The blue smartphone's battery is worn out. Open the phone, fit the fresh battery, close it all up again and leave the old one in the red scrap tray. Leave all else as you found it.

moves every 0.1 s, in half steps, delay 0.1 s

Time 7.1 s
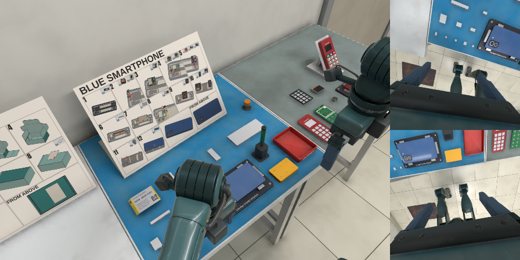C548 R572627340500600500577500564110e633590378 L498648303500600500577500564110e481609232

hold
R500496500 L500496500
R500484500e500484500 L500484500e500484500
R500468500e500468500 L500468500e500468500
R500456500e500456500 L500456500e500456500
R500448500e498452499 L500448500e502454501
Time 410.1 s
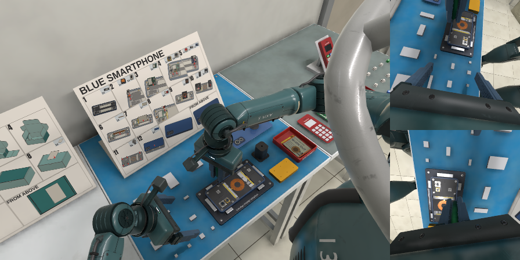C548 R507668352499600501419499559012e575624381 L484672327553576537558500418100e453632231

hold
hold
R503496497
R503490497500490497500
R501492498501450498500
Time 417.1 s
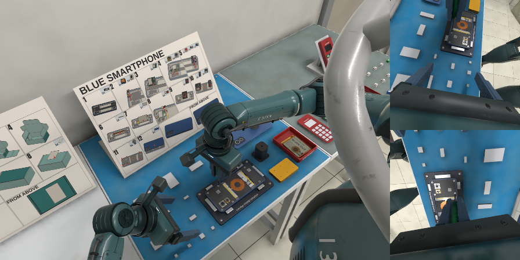C548 R507667352500600500427500568012e575626380 L484672327553576537558500418100e453632231

R500498500500384500500
R498500499500380500500
R500500500500382500500
R500500500500380500500
R500500500500380500500
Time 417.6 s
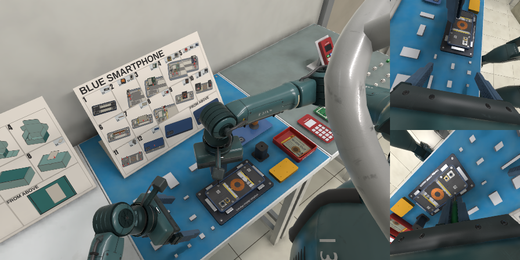C548 R507667352500600500408500461012e575619384 L484672327553576537558500418100e453632231

R500498500500380500500
R501498498500382500500
R503500500500380500500
R502500501500380500500
R499500502500380500500e498474509
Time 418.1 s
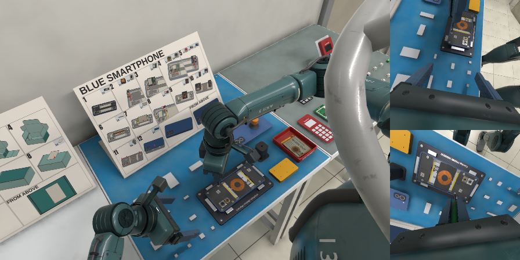C548 R508667352500600500481500402012e574615386 L484672327553576537558500418100e453632231

R499500502500380500500
R500500503500380500500
R502500501498382499500
R500500500498380499500
R500500500500380500500
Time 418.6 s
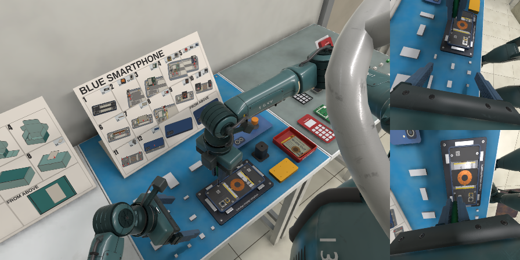C548 R508667352500600500584500446012e574608388 L484672327553576537558500418100e453632231

R500500500500380500500
R500500500500380500500
R500500500500380500500
R500500500500380500500
R500500500500380500500
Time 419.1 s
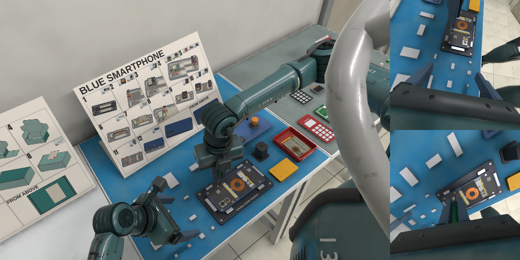C548 R507667352500600500592500540012e573605388 L484672327553576537558500418100e453632231

R498500499500380500500
R500498500500380500500
R500500500500380500500
R500502500500388500500
R498506499501428498500
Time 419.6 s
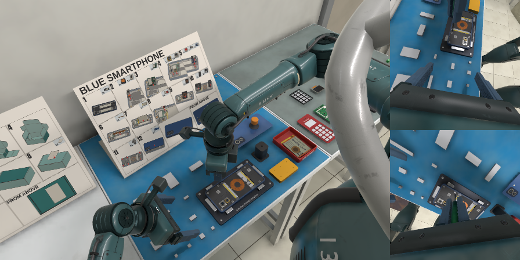C548 R507667352500600500508500600012e572602389 L484672327553576537558500418100e453632231

R500510497501472498500
R500508500
hold
hold
R500502500
hold
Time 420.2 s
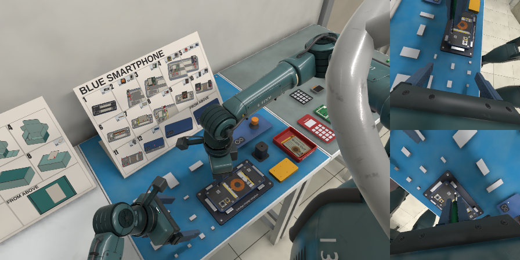C548 R507668352500600500486500599012e571601389 L484672327553576537558500418100e453632231

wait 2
R500496500
R499490502
hold
R500498500
R500506500
R500510500
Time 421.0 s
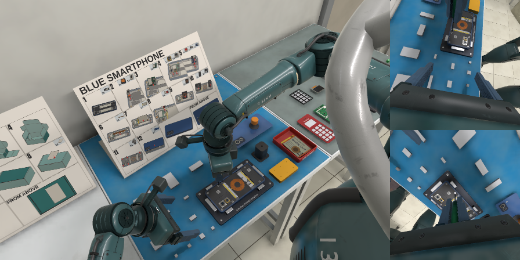C548 R507667352500600500486500599012e571601389 L484672327553576537558500418100e453632231

R498508499
R498504499
hold
R500502500499498502500
hold
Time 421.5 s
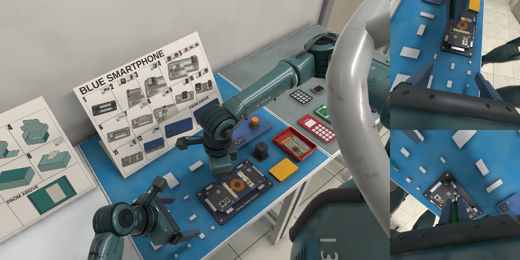C548 R507668352500600501486500599012e571601389 L484672327553576537558500418100e453632231

hold
hold
R499502502500550500500e502500501
R499502502500598500500
R500502500500620500500
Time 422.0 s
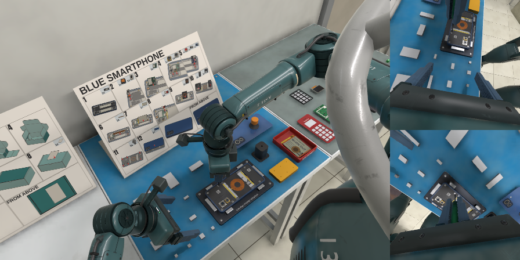C548 R507668352501600500519500598012e571602389 L484672327553576537558500418100e453632231

R500504500500622500500
R500504500499624502500
R500504500500624503500
R502504501502622501500
R502504501500618500500
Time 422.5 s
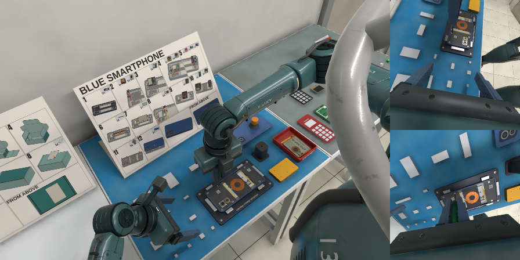C548 R507668352500600500596500529012e573606388 L484671327553576537558500418100e453632231

R502504501500592500500
R502504501500560500500
R500506500500544500500
R500506500500542500500
R500506500500542500500
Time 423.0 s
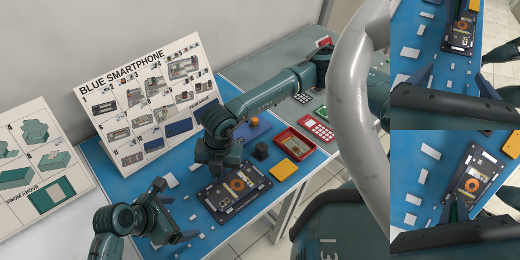C548 R507668352500600500597500474012e573608388 L484671327553576537558500418100e453632231

R502506501500542500500
R502506501500542500500
R502506501500540500500
R502506501500540500500e498502499
R502506501500542500500
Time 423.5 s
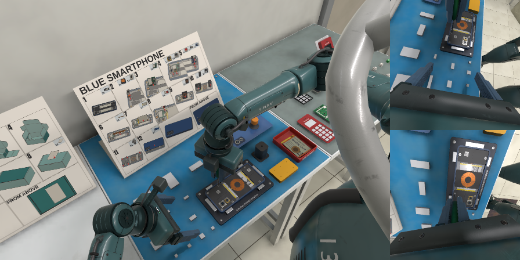C548 R507668352499600500579500438012e574610387 L484672327553576537558500418100e453632231

R502506501501542498500
R500506500501542498500
R500506500500542500500
R502506501500540500500
R502506501500540500500
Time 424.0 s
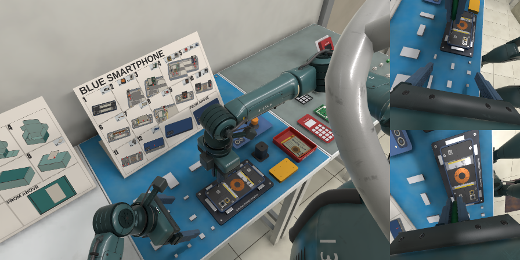C548 R507668352499600500554501416012e574611387 L484671327553576537558500418100e453632231

R502506501498542499500
R500506500500542500500
R501506498500546500500
R501506498500574500500
R501506498498598499500
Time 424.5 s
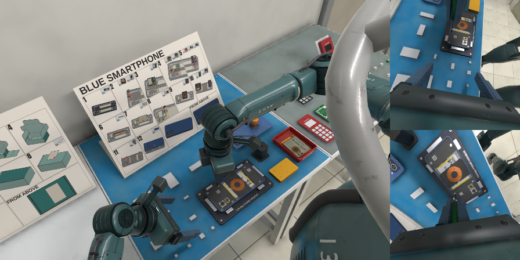C548 R507668352499600500517500401012e574613386 L484671327553576537558500418100e453632231

R501506498498586499500
R503506500498560499500
R503506500501546498500
R500500500500492500500
hold
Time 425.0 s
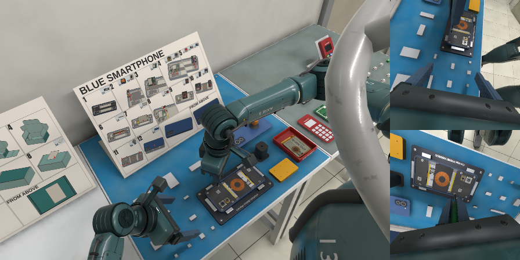C548 R507668352499600500459500409012e575616385 L484671327553576537558500418100e453632231

hold
hold
hold
R500492500
R500486500501500498500
hold
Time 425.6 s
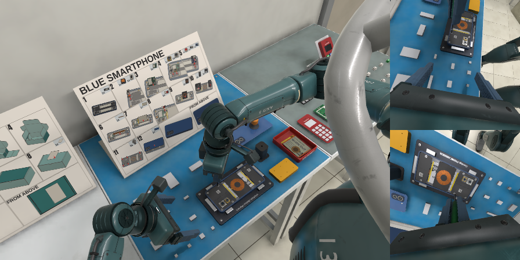C548 R507667352499600500470500405012e575616385 L484672327553576537558500418100e453632231

R502500501
R502508501
R502512501
R500510500
hold
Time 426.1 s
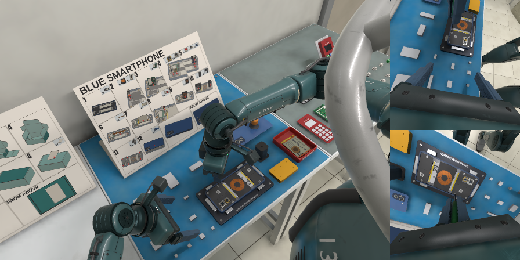C548 R507668352500600500470500405012e575616385 L484671327553576537558500418100e453632231

hold
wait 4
R500504500500550500500
R500506500500598500500
R500506500500620500500
R500506500500622500500
